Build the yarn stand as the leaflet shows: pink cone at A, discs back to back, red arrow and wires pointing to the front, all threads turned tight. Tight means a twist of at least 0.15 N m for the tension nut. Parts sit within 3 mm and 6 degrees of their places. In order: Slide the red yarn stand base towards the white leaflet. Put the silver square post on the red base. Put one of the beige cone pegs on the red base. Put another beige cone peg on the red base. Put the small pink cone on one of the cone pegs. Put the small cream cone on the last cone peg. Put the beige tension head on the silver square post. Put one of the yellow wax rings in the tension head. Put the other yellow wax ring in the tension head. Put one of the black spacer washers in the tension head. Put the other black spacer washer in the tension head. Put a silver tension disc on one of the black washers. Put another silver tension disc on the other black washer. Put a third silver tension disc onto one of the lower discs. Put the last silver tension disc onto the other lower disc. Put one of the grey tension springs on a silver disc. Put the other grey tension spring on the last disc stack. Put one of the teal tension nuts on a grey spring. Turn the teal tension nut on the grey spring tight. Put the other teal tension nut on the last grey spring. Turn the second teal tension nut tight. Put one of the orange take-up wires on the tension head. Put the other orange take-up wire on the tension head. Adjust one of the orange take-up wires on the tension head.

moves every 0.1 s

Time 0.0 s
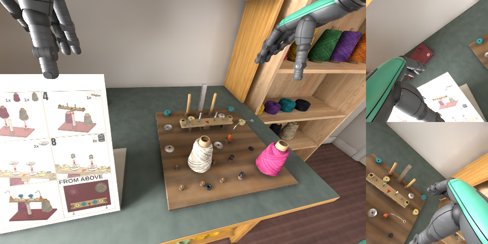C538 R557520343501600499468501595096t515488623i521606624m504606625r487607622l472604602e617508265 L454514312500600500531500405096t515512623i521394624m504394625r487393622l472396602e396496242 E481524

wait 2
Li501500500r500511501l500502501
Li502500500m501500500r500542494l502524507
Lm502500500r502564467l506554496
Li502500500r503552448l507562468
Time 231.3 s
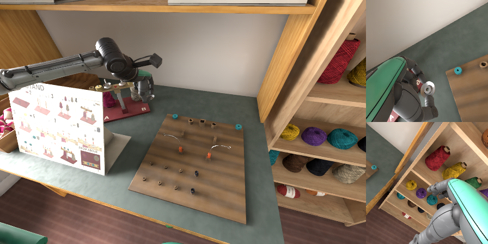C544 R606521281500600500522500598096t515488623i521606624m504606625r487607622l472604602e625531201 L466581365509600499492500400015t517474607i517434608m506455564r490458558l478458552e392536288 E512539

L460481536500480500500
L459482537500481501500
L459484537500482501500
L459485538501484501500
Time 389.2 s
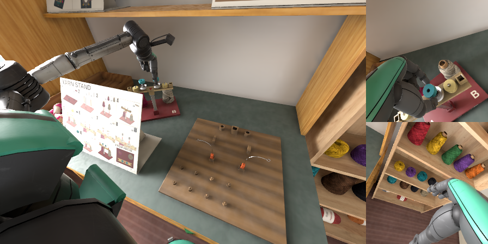C542 R621518235500600500561501579096t515488623i521606624m504606625r487607622l472604602e603527153 L467572405501600501508501400015t516474624i515431626m507455570r490458561l478459556e409533319 E537538

Lt501485497i502516497
Lt497487497i502514497
Li503514496
Lt496487497i504514496
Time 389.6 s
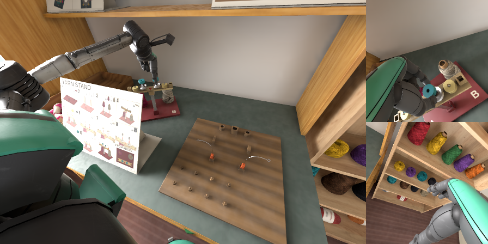C542 R621518235500600500561501579096t515488623i521606624m504606625r487607622l472604602e603527153 L467572405501600501508501400011t514471624i515434626m507455570r490458561l478459556e409533318 E537538

Lt496485497i504514496
Lt497484497i505514496
Lt498483497i504515496
Lt499483497i503516496
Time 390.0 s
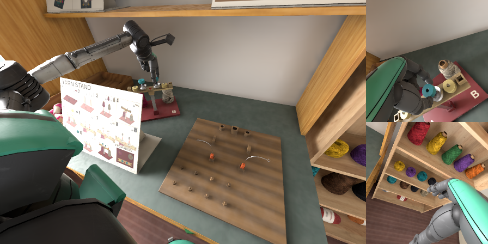C542 R621518235500600500561501579096t515488623i521606624m504606625r487607622l472604602e603527153 L467572405501600501508501400008t507469624i523436626m507455570r490458561l478459556e409533319 E537538

Li501516496
Lt503484498
Lt496499500i503501499
Lt495502500i504498499
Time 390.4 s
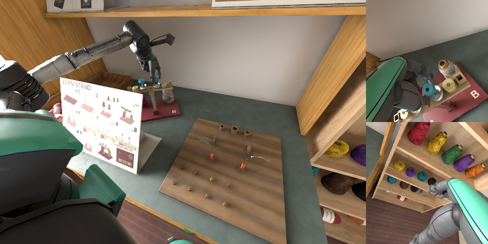C542 R621518235500600500561501579096t515488623i521606624m504606625r487607622l472604602e603527153 L467572405501600501508501400001t500464624i529441625m507455570r490458561l478459556e409533319 E537538

Lt497504500i503496500
Lt503507500i498493500
Lt510509500i490492500
Lt516509500i484493500
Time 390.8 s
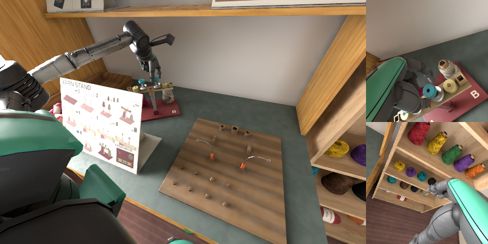C542 R621518235500600500561501579096t515488623i521606624m504606625r487607622l472604602e604527153 L467572405501600501508501400009t500469624i530435625m507455570r490458561l478459556e409533318 E537538

Lt515505500i486497500
Lt510498499i493503500
Lt504489498i499510498
Lt502485497i502515497
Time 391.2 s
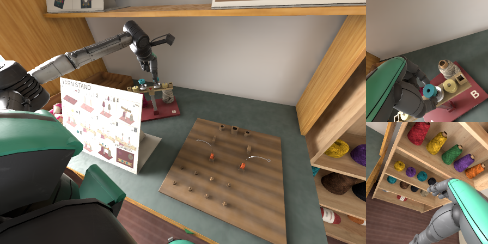C542 R621518235500600500561501579096t515488623i521606624m504606625r487607622l472604602e603527153 L467572405501600501508501400013t516473623i515433625m507455570r490458561l478459556e409533318 E537538

Lt498486497i502514497
Lt497487497i502514497
Lt496487497i503514496
Lt496486497i504514496
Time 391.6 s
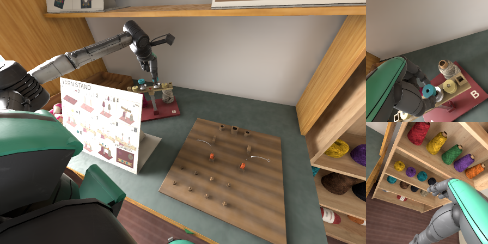C542 R621518235500600500561501579096t515488623i521606624m504606625r487607622l472604602e603527153 L467572405501600501508501400011t514471624i516434625m507455570r490458561l478459556e409533319 E537538

Lt497485497i505515496
Lt497484497i504515496
Lt498483497i503516496
Lt500483497i502516496
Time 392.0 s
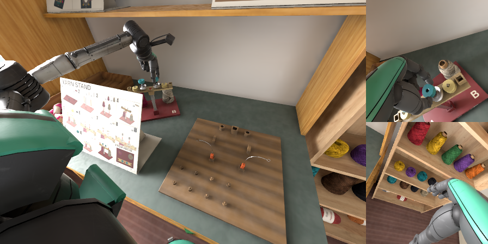C542 R621518235500600500561501579096t515488623i521606624m504606625r487607622l472604602e603527153 L467572405501600501508501400007t505468624i524437625m507455570r490458561l478459556e409533319 E537538

Lt502483498
Lt497498500i504502500
Lt496501500i504499500
Lt496503500i504497500
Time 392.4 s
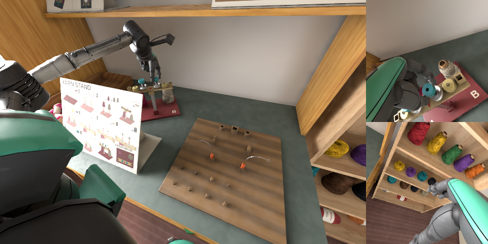C542 R621518235500600500561501579096t515488623i521606624m504606625r487607622l472604602e603527153 L467572405501600501508501400002t499465624i530440626m507455570r490458561l478459556e409533319 E537538

Lt500505500i500495500
Lt507508500i493492500
Lt515509500i486492500
Lt517507500i485494500
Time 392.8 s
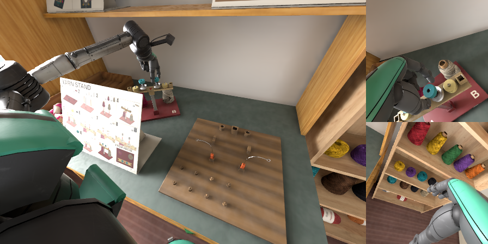C542 R621518235500600500561501579096t515488623i521606624m504606625r487607622l472604602e603527153 L467572405501600501508501400014t505472624i525432626m507455570r490458561l478459556e409533318 E537538

Lt512501500i490500500
Lt506493499i497508499
Lt502486497i501515497
Lt501485497i502515497
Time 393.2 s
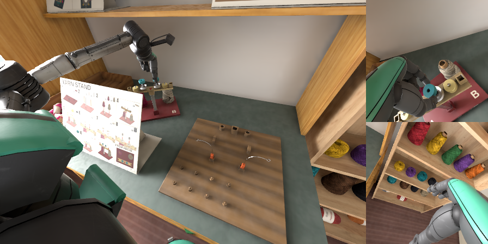C542 R621518235500600500561501579096t515488623i521606624m504606625r487607622l472604602e603527153 L467572405501600501508501400012t516472624i515434625m507455570r490458561l478459556e409533318 E537538

Lt497487497
Lt496487497i502514496
Lt496487497i504514496
Lt496486497i505515496
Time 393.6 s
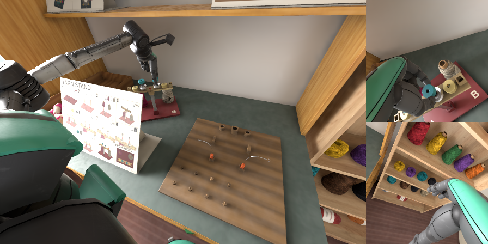C542 R621518235500600500561501579096t515488623i521606624m504606625r487607622l472604602e603527153 L467572405501600501508501400011t512471624i518435626m507455570r490458561l478459556e409533319 E537538

Lt497484497i505515496
Lt498483497i504515496
Lt499483497i502515496
Lt501483498i500515496
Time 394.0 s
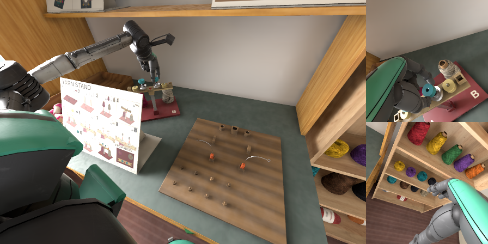C542 R621518235500600500561501579096t515488623i521606624m504606625r487607622l472604602e603527153 L467572405501600501508501400005t504467624i526438626m507455570r490458561l478459556e409533319 E537538

Li498515496
Lt497500500i504501500
Lt496503500i506498500
Lt498505500i503496500
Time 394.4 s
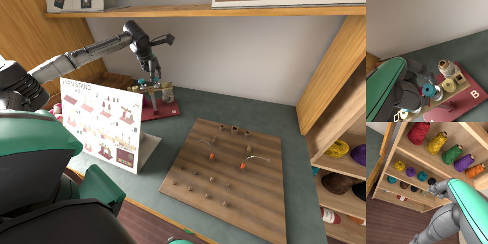C542 R621518235500600500561501579096t515488623i521606624m504606625r487607622l472604602e603527153 L467572405501600501508501400004t498466624i532439626m507455570r490458561l478459556e409533319 E537538

Lt504508500i497493500
Lt512509500i488491500
Lt517508500i484493500
Lt514503500i487497500
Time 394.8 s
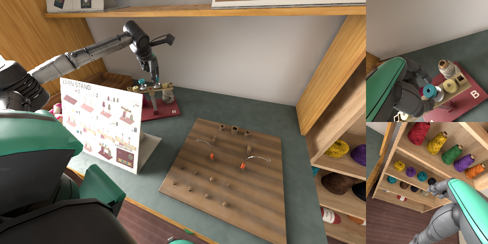C542 R621518235500600500561501579096t515488623i521606624m504606625r487607622l472604602e603527153 L467572405501600501508501400016t509474624i521431626m507455570r490458561l478459556e409533319 E537538

Lt508496499i494505499
Lt503488498i500512498
Lt501484497i502516497
L500500500t497487497i502514497
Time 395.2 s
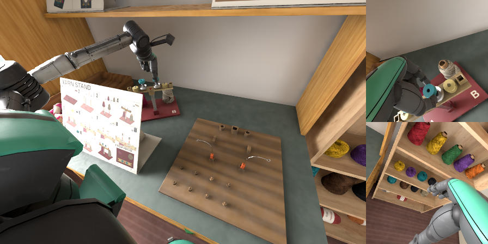C542 R621518235500600500561501579096t515488623i521606624m504606625r487607622l472604602e603527153 L467572405501600501508501400011t517471624i516434626m507455570r490458561l478459556e409533318 E537538

Lt497487497i502514496
Lt496487497i503514496
Lt496486496i504514495
Lt497485497i505514496
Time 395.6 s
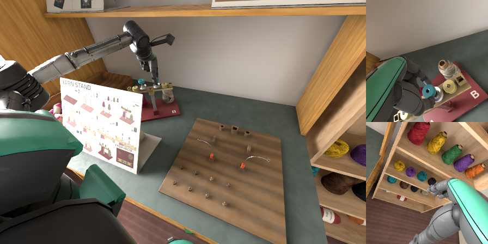C542 R621518235500600500561501579096t515488623i521606624m504606625r487607622l472604602e603527153 L467572405501600501508501400010t510471624i519435625m507455570r490458561l478459556e409533319 E537538

Lt497484497i504515496
Lt499483497i503515496
Lt500483497i501515496
Lt503484498i500515496
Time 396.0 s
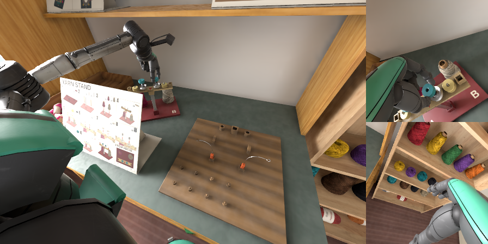C542 R621518235500600500561501579096t515488623i521606624m504606625r487607622l472604602e603527153 L467572405501600501508501400003t502466624i527439625m507455570r490458561l478459556e409533319 E537538

Lt497498500i504502500
Lt496502500i505498500
Lt496504500
Lt501506500i499494500
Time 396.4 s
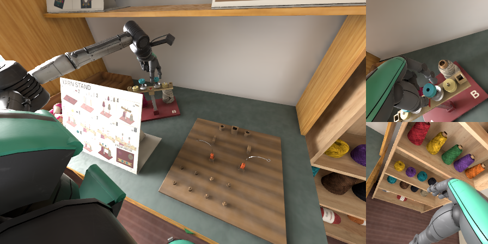C542 R621518235500600500561501579096t515488623i521606624m504606625r487607622l472604602e603527153 L467572405501600501508501400005t498467624i532438625m507455570r490458561l478459556e409533319 E537538

Lt508509500i491492500
Lt516508500i485492500
Lt516506500i485495500
Lt511499500i491501500
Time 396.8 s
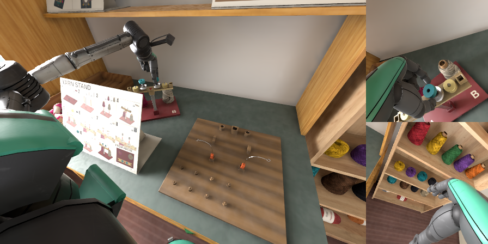C542 R621518235500600500561501579096t515488623i521606624m504606625r487607622l472604602e603527153 L467572405501600501508501400018t514475624i516430626m507455570r490458561l478459556e409533319 E537538

Lt505491499i498509499
Lt501485497i501515497
Lt497486497i502515497
hold
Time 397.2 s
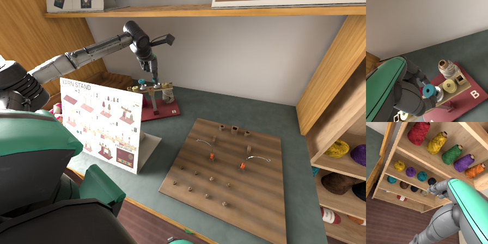C542 R621518235500600500561501579096t515488623i521606624m504606625r487607622l472604602e603527153 L467572405501600501508501400011t515471624i515434626m507455570r490458561l478459556e409533318 E537538

Lt497487497i503514496
Lt497486497i504514496
Lt497485496i505515495
Lt497484497i505515496
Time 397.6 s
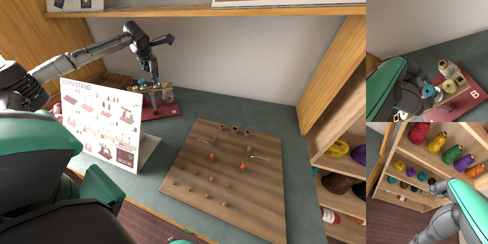C542 R621518235500600500561501579096t515488623i521606624m504606625r487607622l472604602e603527153 L467572405501600501508501400010t510471624i519435626m507455570r490458561l478459556e409533319 E537538

Lt498483497i504515496
Lt500483498i502515496
Lt502483498i500515496
Lt497498500i503503500
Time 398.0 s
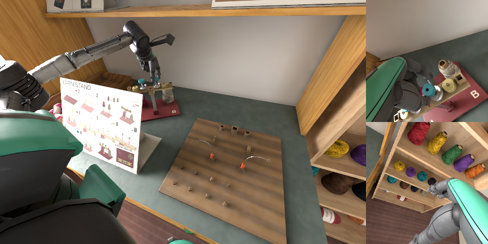C542 R621518235500600500561501579096t515488623i521606624m504606625r487607622l472604602e603527153 L467572405501600501508501400002t501465624i528440626m507455570r490458561l478459556e409533319 E537538

Lt496501500i504500500
Lt495503500i504498500
Lt498504500i501496500
Lt506507500i495492500
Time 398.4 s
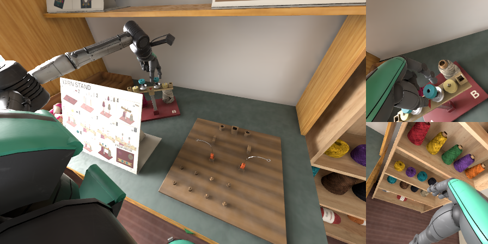C542 R621518235500600500561501579096t515488623i521606624m504606625r487607622l472604602e603527153 L467572405501600501508501400007t497468624i531437626m507455570r490458561l478459556e409533318 E537538

Lt514509500i487491500
Lt517507500i484493500
Lt513502499i488499499
Lt507494499i495507499
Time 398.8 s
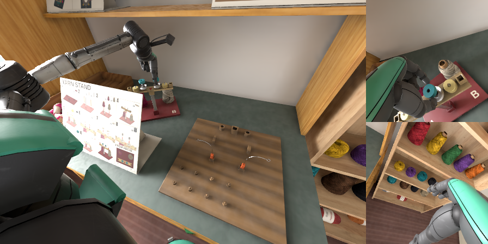C542 R621518235500600500561501579096t515488623i521606624m504606625r487607622l472604602e603527153 L467572405501600501508501400017t515474624i515430625m507455570r490458561l478459556e409533319 E537538

Lt503487498i501514498
Lt501485497i502515497
Lt497487497i502514497
Li502514496
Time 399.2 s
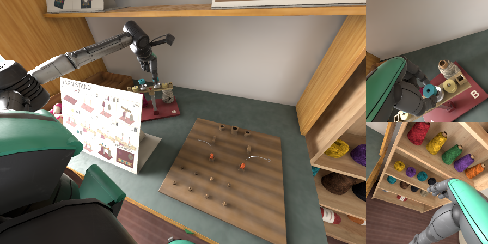C542 R621518235500600500561501579096t515488623i521606624m504606625r487607622l472604602e603527153 L467572405501600501508501400011t516471624i515434626m507455570r490458561l478459556e409533319 E537538

Lt496487496i504514496
Lt497486497i505515496
Lt496484497i505515496
Lt498483497i504515496
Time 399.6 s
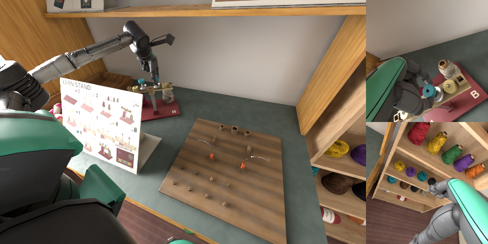C542 R621518235500600500561501579096t515488623i521606624m504606625r487607622l472604602e603527153 L467572405501600501508501400009t508470624i522436626m507455570r490458561l478459556e409533319 E537538

Lt499483497i503515496
Lt501483498i501515496
Li499515496
Lt496499500i503501500
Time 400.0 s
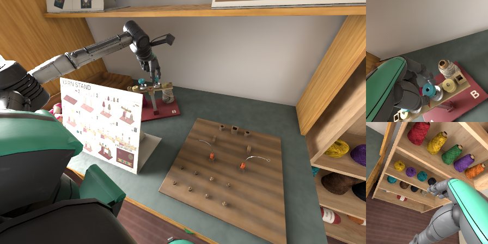C542 R621518235500600500561501579096t515488623i521606624m504606625r487607622l472604602e603527153 L467572405501600501508501400001t501464624i529440626m507455570r490458561l478459556e409533319 E537538

Lt495503500i504498500
L499501500t497504500i503496500
Lt503507500i498494500
Lt511509500i491492500
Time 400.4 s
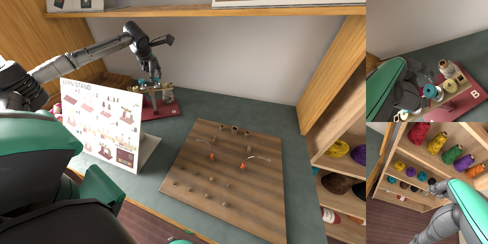C542 R621518235500600500561501579096t515488623i521606624m504606625r487607622l472604602e603527153 L467573405501600501508501400009t500469624i530436626m507455570r490458561l478459556e408533318 E537538

Lt516508500i484493500
Lt515504500i486496500
Lt509498499i492503499
Lt504490498i499511498
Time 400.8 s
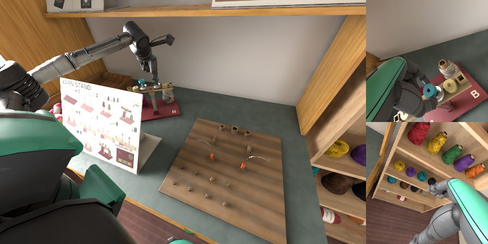C542 R621518235500600500561501579096t515488623i521606624m504606625r487607622l472604602e603527153 L467573405501600501508501400015t516474624i515432625m507455570r490458561l478459556e408533318 E537538

Lt501485497i501515497
Lt498486497i502514497
Lt497487497i502514497
Li504514496
Lt497486497i505515496
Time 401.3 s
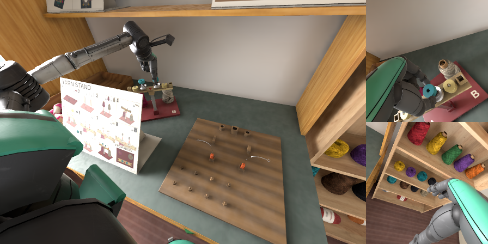C542 R621518235500600500561501579096t515488623i521606624m504606625r487607622l472604602e603527153 L467572405501600501508501400012t514471624i516434626m507455570r490458561l478459556e408533318 E537538

Lt496485497i505515496
Lt497483497i504515496
Lt498483497i503515496
L500500500t500483497i501516496
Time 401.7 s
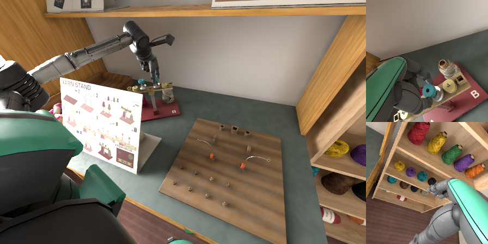C542 R621518235500600500561501579096t515488623i521606624m504606625r487607622l472604602e603527153 L467572405501600501508501400008t506469624i523436626m507455570r490458561l478459556e408533318 E537538

Lt502483498i500516496
Lt497498500i503502500
Lt496501500i504499500
Lt496503500i504497500
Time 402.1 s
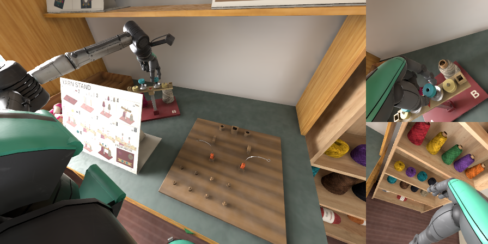C542 R621518235500600500561501579096t515488623i521606624m504606625r487607622l472604602e603527153 L467572405501600501508501400003t500466624i530439626m507455570r490458561l478459556e408533319 E537538

Lt500505500i501496499
Lt507508500i493492500
Lt515508500i486492500
Lt517506500i484494500
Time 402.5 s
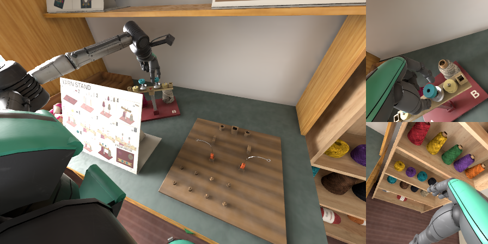C542 R621518235500600500561501579096t515488623i521606624m504606625r487607622l472604602e603527153 L467573405501600501508501400014t505473624i525432626m507455570r490458561l478459556e408533318 E537538

Lt512501499i490500499
Lt505493499i496508499
Lt502486497i501514497
Lt501485497i502515497
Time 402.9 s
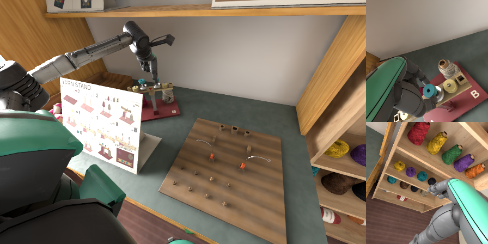C542 R621518235500600500561501579096t515488623i521606624m504606625r487607622l472604602e603527153 L467573405501600501508501400012t516472624i515433625m507455570r490458561l478459556e408533318 E537538

Lt497487497i502514497
Li503514497
Lt496487497i504514496
Lt496485497i505514496
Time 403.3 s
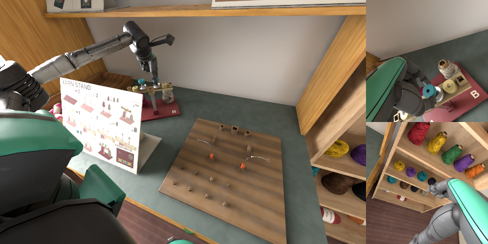C542 R621518235500600500561501579096t515488623i521606624m504606625r487607622l472604602e603527153 L467572405501600501508501400011t513471624i517434626m507455570r490458561l478459556e408533318 E537538

Lt497484497i505515496
Lt498483497i504515496
Lt499483497i502516496
Lt501483498i500515496
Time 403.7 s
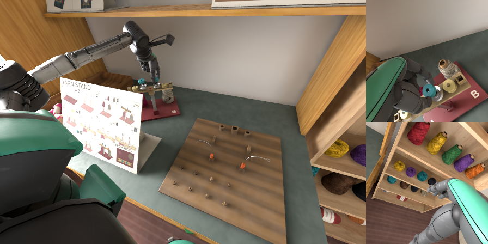C542 R621518235500600500561501579096t515488623i521606624m504606625r487607622l472604602e603527153 L467572405501600501508501400006t504467624i526438626m507455570r490458561l478459556e408533319 E537538

Li498515496
Lt496500500i503500500
Lt495503500i504497500
Lt497505500i502495500
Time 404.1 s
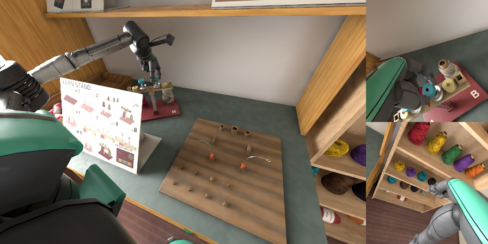C542 R621518235500600500561501579096t515488623i521606624m504606625r487607622l472604602e603527153 L467572405501600501508501400003t499465624i530440626m507455570r490458561l478459556e408533319 E537538

Lt504507500i497493500
L500500500t513509500i489492500
Lt517508500i484493500
Lt514504500i487497500
